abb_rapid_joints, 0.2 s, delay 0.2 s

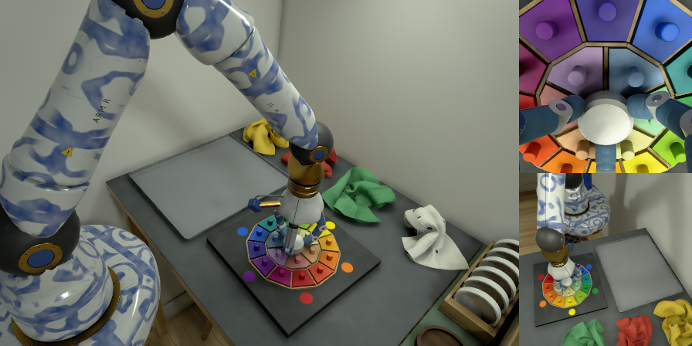R joints 20 29 -15 113 11 39 -54, 418 -228 41, 1 -1 -100, 98 22 1, 37, tips 0 -27 145, 23 13 146, -22 13 145. Torso joints 483. Base. Camera -47 -406 611, 67 40 -62, 55 -83 6
MoveAbsJ [20.5,28.9,-14.5,113.2,11.2,38.5,-54.4], vmax, fine, tool0;
g_MoveTo 36.5;
Set_thumb [0.0,-26.7,145.5];
Set_index [23.2,13.1,145.6];
Set_middle [-21.9,13.0,145.2];
Set_torso [482.9];
Set_base [0.0,0.0,0.0];

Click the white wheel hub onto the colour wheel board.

MoveAbsJ [20.7,30.3,-14.0,113.2,11.6,37.1,-54.6], vmax, fine, tool0;
g_MoveTo 21.7;
Set_thumb [0.0,1.5,131.0];
Set_index [-9.4,-8.1,122.6];
Set_middle [10.4,-5.6,123.9];
Set_base [0.1,0.1,0.0];
